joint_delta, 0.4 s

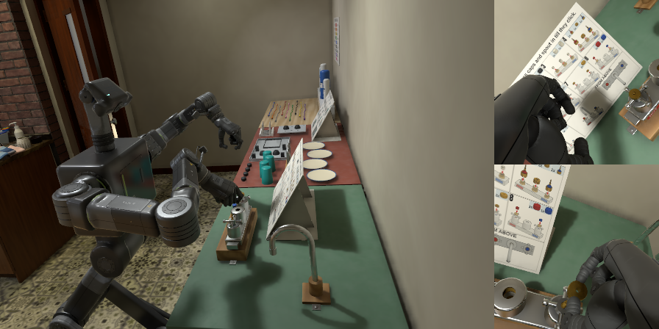R joints 89 16 -82 124 50 -99 117, 378 52 196, 4 30 -95, 99 -15 0, 10, tips 17 29 107, 18 63 108, 6 45 62, -10 43 56, -22 41 51. L joints 123 93 -91 129 -83 79 -161, 337 335 294, 0 0 -100, -94 34 0, 19, tips 17 -23 107, 17 -71 108, 7 -43 74, -10 -40 66, -21 -39 60. Torso joints 296. Base. Camera 663 -970 747, -19 91 -36, 98 16 -11

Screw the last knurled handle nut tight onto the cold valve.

R500503501502501500500490t500506497i501491496m500500500r500499500l501500500 L501498501501500501503499t500500500i500500500m500500499r500500499l500500500 B500500500
